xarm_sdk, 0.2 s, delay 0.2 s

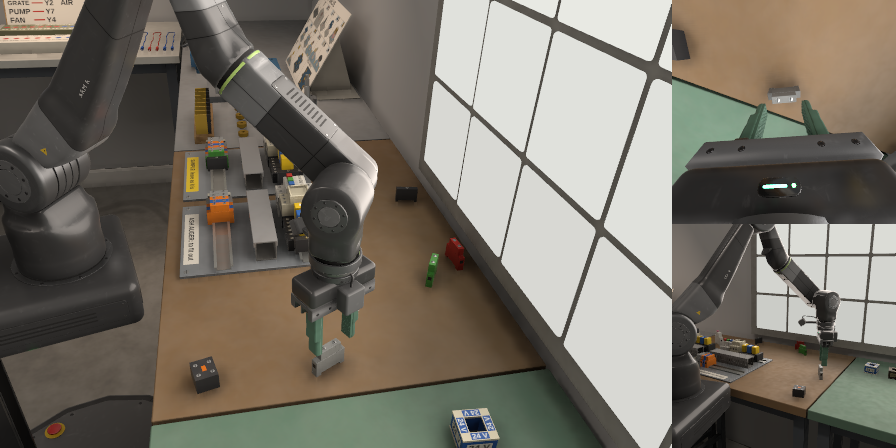R 401 -399 920, 0 0 -100, 97 25 0, 50. Base. Camera 135 -936 1494, 37 76 -54, 90 -43 3
arm.set_servo_cartesian([401.0, -399.2, 920.3, -180.0, -0.2, 104.3])
arm.set_gripper_position(384)
base.move(0.0, 0.0, 0.0)

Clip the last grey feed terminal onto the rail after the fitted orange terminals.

arm.set_servo_cartesian([401.6, -397.7, 920.4, -180.0, -0.1, 104.5])
base.move(-0.1, -0.1, 0.0)
